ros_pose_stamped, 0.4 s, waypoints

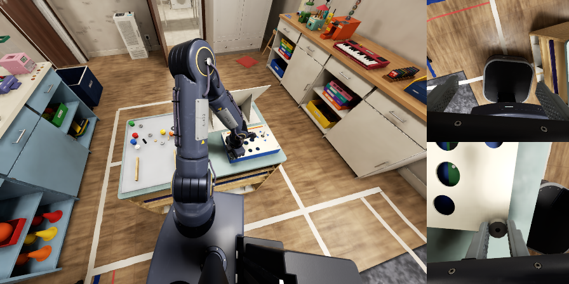R -80 -445 72, 0 0 -100, -52 85 0, 25. L 425 131 376, 0 0 -100, 0 -100 0, 110. Base. Head -83 57. Camera -20 -71 755, 7 -55 -83, -99 -12 0
right_pose: {position: {x: -0.0804, y: -0.4452, z: 0.0717}, orientation: {x: 0.271, y: -0.963, z: -0.001, w: 0.000}}
right_gripper: {position: 0.0245}
left_pose: {position: {x: 0.4250, y: 0.1313, z: 0.3764}, orientation: {x: -1.000, y: 0.000, z: 0.001, w: 0.000}}
left_gripper: {position: 0.1100}
base: {forward: 0.0000, left: 0.0000, turn_left: 0.000}
head: {pan: -1.451, tilt: 0.986}

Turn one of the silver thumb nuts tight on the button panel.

right_pose: {position: {x: -0.0808, y: -0.4452, z: 0.0711}, orientation: {x: -0.160, y: -0.987, z: -0.001, w: 0.000}}
right_gripper: {position: 0.0001}
left_pose: {position: {x: 0.4248, y: 0.1312, z: 0.3764}, orientation: {x: -1.000, y: 0.000, z: 0.001, w: 0.000}}
head: {pan: -1.449, tilt: 0.986}
